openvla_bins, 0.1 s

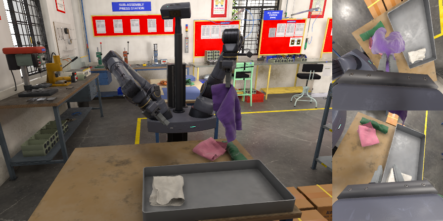R -6 56 1022, 66 69 29, 37 3 -93, 30. L 304 -127 1051, 3 95 32, -45 30 -84, 8. Base. Camera 665, -3 -95 -32

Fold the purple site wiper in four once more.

127 125 130 134 133 121 81 124 127 127 128 120 125 11 128 128 128
